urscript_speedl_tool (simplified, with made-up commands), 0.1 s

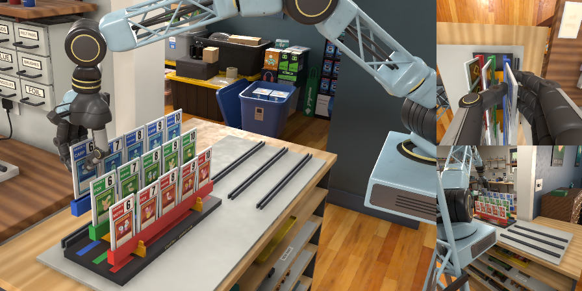R -281 469 949, -9 99 6, -84 -11 53, 0, tips 0 -12 175, 30 10 177, 0 11 178, -30 11 178. Base. Camera 743, 2 40 92, 100 -5 0

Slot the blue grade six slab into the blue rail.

speedl(in_tool([0.001, -0.001, 0.024, 0.00, 0.00, 0.00]), a=5)
rq_move(255)
set_thumb([0.000, 0.000, 0.000])
set_index([0.000, 0.000, 0.000])
set_middle([0.000, 0.000, 0.000])
set_ring([0.000, 0.000, 0.000])
set_base([0.000, 0.000, 0.00])
